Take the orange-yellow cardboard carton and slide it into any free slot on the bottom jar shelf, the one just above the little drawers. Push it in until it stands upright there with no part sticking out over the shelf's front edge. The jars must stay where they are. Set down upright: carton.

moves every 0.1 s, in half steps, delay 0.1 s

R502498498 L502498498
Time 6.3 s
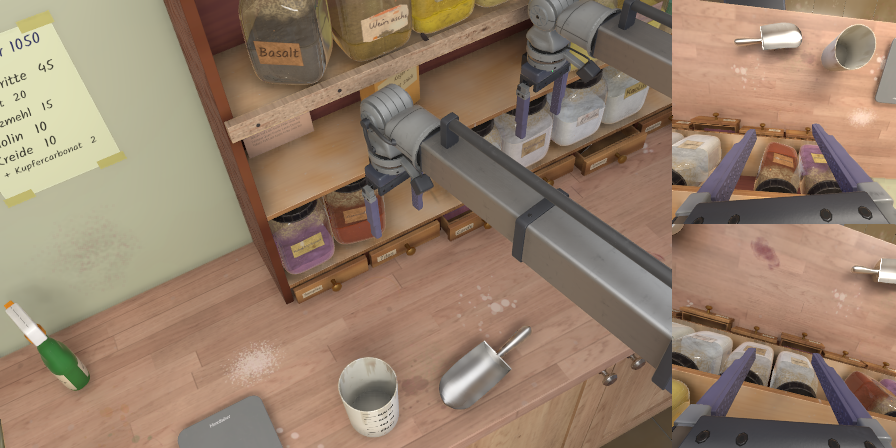C550 R565729487500600500420500440080e580666467 L497729436500600500420500440080e512666416

R502502498 L502502498
R502512498e500516500 L502512498e500516500
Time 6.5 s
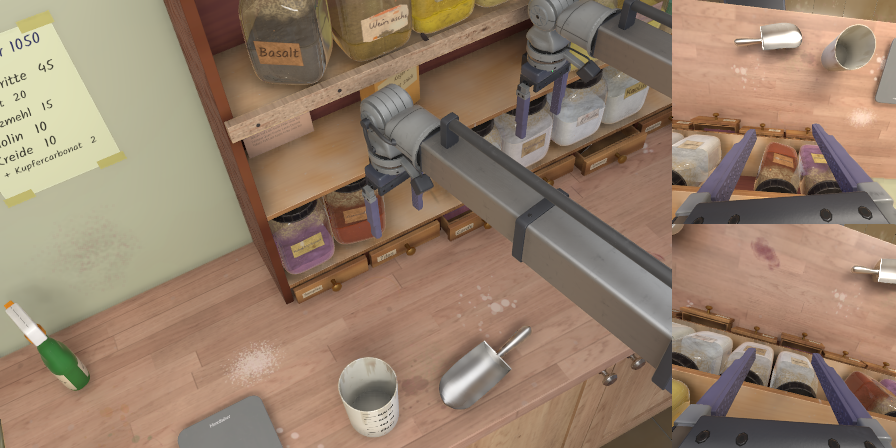C550 R565729487500600500420500440080e580666467 L497729436500600500420500440080e512666416

R500528498e500530500 L502528500e500530500
R500542498e500540500 L500542500e500540500
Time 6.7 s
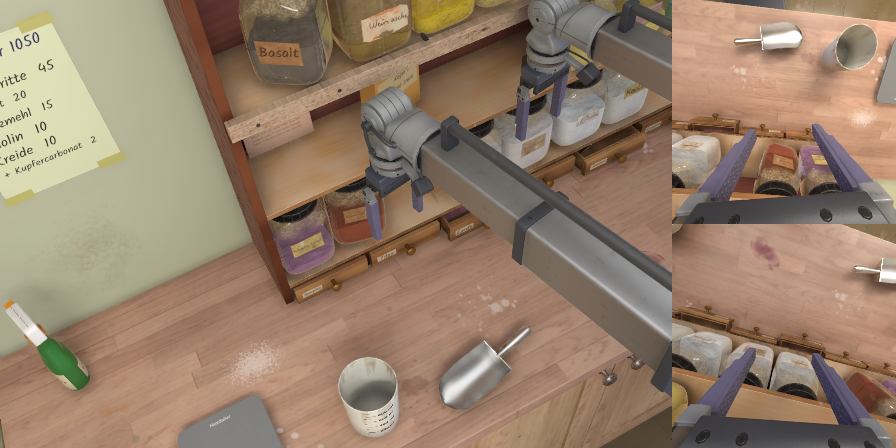C550 R565732487500600500420500440080e580669467 L497732436500600500420500440080e512669416

R500552500e500546500 L500552500e500546500
R502558500e500546500 L500558498e500546498
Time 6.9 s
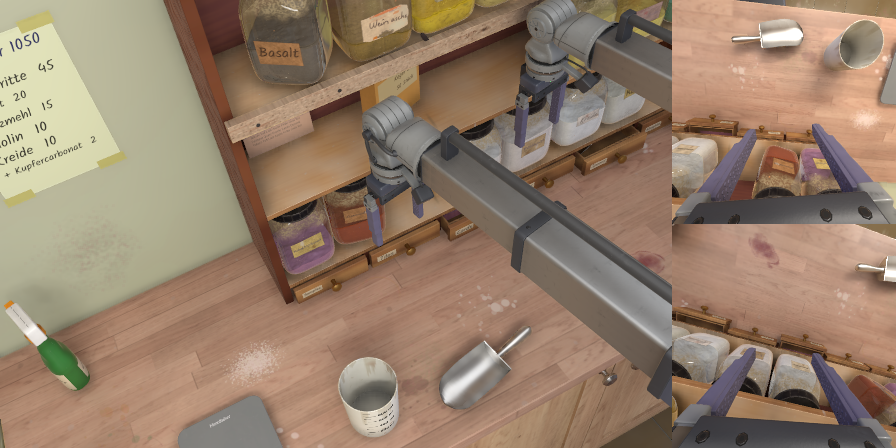C550 R565737487500600500420500440080e580674467 L497737437500600500420500440080e512674416

R502558498e500546500 L502558498e500546498
R502554498e500544498 L502554498e502544498
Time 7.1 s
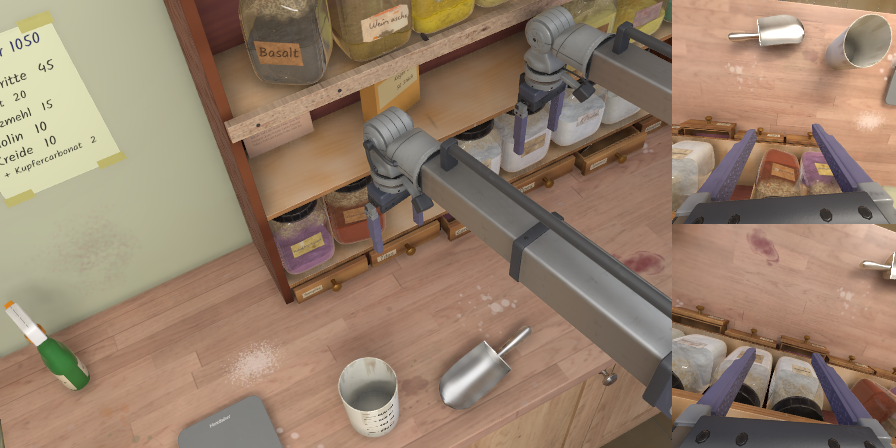C550 R565742487500600500420500440080e580679467 L497742437500600500420500440080e512679416

R502556498e500546500 L502556498e502546500
R502554498e500544500 L502554498e500544500
